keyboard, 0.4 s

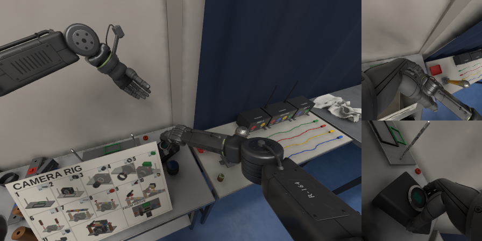R -67 617 453, 6 99 11, -69 -4 73, 81, tips 12 -9 103, 17 85 105, 3 83 106, -10 84 103, -23 79 90. L -109 259 411, 80 53 -28, 20 -68 -70, 81, tips 13 10 103, 18 -89 104, 3 -90 105, -10 -90 102, -24 -87 86. Base. Camera 1466, 0 70 72, 100 0 0

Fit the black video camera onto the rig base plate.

R> a16 s3 q2 x15 B 0 -1 -1.5
